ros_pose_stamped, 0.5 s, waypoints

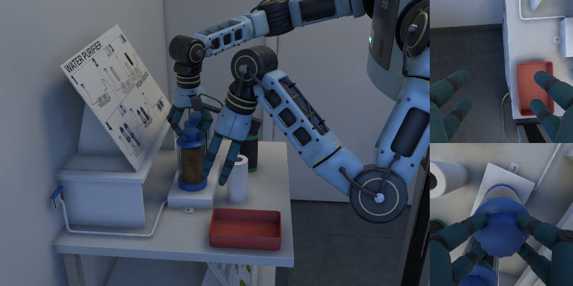R 549 -69 975, 0 -1 -100, 92 39 0, 29, tips 19 -22 130, 19 23 131, -19 25 131, -19 -24 131. L 450 205 1038, 31 -2 -95, -8 -100 0, 70, tips 19 43 131, 19 -43 131, -19 -43 131, -19 43 131. Base. Camera 368 1013 1496, 10 -89 -45, -99 -10 -1
right_pose: {position: {x: 0.5488, y: -0.0689, z: 0.9750}, orientation: {x: 0.552, y: 0.834, z: -0.003, w: 0.002}}
right_gripper: {position: 0.0290}
right_thumb: {thumb_x: 0.0195, thumb_y: -0.0223, thumb_z: 0.1301}
right_index: {index_x: 0.0186, index_y: 0.0229, index_z: 0.1305}
right_middle: {middle_x: -0.0186, middle_y: 0.0246, middle_z: 0.1306}
right_ring: {ring_x: -0.0186, ring_y: -0.0235, ring_z: 0.1306}
left_pose: {position: {x: 0.4496, y: 0.2049, z: 1.0375}, orientation: {x: 0.987, y: -0.040, z: 0.156, w: 0.006}}
left_gripper: {position: 0.0696}
left_thumb: {thumb_x: 0.0186, thumb_y: 0.0432, thumb_z: 0.1308}
left_index: {index_x: 0.0186, index_y: -0.0426, index_z: 0.1308}
left_middle: {middle_x: -0.0186, middle_y: -0.0426, middle_z: 0.1308}
left_ring: {ring_x: -0.0186, ring_y: 0.0426, ring_z: 0.1308}
base: {forward: 0.0000, left: 0.0000, turn_left: 0.000}

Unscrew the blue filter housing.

right_pose: {position: {x: 0.5483, y: -0.0699, z: 0.9775}, orientation: {x: 0.756, y: 0.654, z: -0.002, w: 0.002}}
right_gripper: {position: 0.0468}
right_thumb: {thumb_x: 0.0185, thumb_y: -0.0310, thumb_z: 0.1302}
right_index: {index_x: 0.0186, index_y: 0.0319, index_z: 0.1306}
right_middle: {middle_x: -0.0186, middle_y: 0.0316, middle_z: 0.1307}
right_ring: {ring_x: -0.0186, ring_y: -0.0309, ring_z: 0.1306}
left_pose: {position: {x: 0.4493, y: 0.2046, z: 1.0377}, orientation: {x: 0.987, y: -0.040, z: 0.156, w: 0.005}}
left_gripper: {position: 0.0695}
left_thumb: {thumb_x: 0.0186, thumb_y: 0.0430, thumb_z: 0.1305}
base: {forward: 0.0000, left: -0.0001, turn_left: 0.000}
